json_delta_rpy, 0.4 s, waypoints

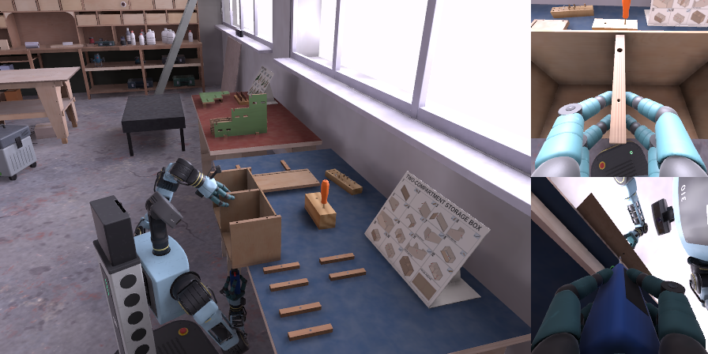R 332 -67 608, 0 0 100, -95 -32 0, 15, tips 19 -15 129, 19 16 130, -19 18 130, -19 -17 130. L 315 -77 1009, 70 -25 -67, -34 -94 0, 7, tips 18 11 130, 19 -13 130, -19 -13 131, -19 10 130. Base. Camera -329 -1239 1735, 52 74 -43, 81 -58 -1

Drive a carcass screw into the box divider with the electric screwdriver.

{"right": {"position": {"x": -0.2, "y": 0.0, "z": 1.1}, "grip": 0.00, "thumb": {"thumb_x": -1.9, "thumb_y": 36.1, "thumb_z": -24.5}, "index": {"index_x": 3.0, "index_y": -51.0, "index_z": -54.0}, "middle": {"middle_x": 3.0, "middle_y": -52.0, "middle_z": -58.0}, "ring": {"ring_x": 2.0, "ring_y": 52.0, "ring_z": -62.0}}, "left": {"position": {"x": 3.6, "y": -2.2, "z": 1.8}, "rotation": {"roll": -0.2, "pitch": -0.2, "yaw": 0.0}, "grip": 0.00, "thumb": {"thumb_x": 0.0, "thumb_y": -37.0, "thumb_z": -30.0}, "index": {"index_x": 0.0, "index_y": 49.6, "index_z": -58.7}, "middle": {"middle_x": 0.0, "middle_y": 50.0, "middle_z": -62.0}, "ring": {"ring_x": 0.0, "ring_y": -50.0, "ring_z": -59.0}}, "base": {"forward": 0.1, "left": -0.1, "turn_left": 0.0}}
